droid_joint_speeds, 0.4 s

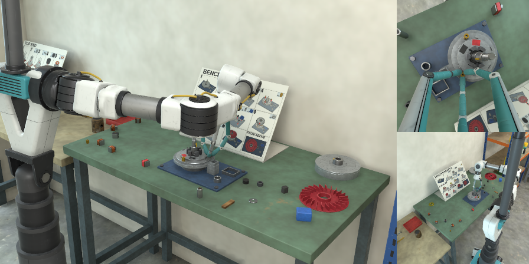R joints 78 85 -75 95 -79 91 164, 432 -437 67, -7 22 -97, 90 43 3, 7, tips 0 -10 199, 8 4 199, -10 5 199. Torso joints 316. Base. Camera -921 -1222 791, 79 49 -38, 53 -85 1

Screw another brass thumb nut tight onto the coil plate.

[-0.01, 0.00, 0.02, 0.00, 0.00, 0.01, -0.49, 0.97, 0.000, -0.022, 0.005, 0.035, 0.013, 0.013, -0.030, 0.023, 0.014, 0.000, 0.000, 0.000, 0.000]
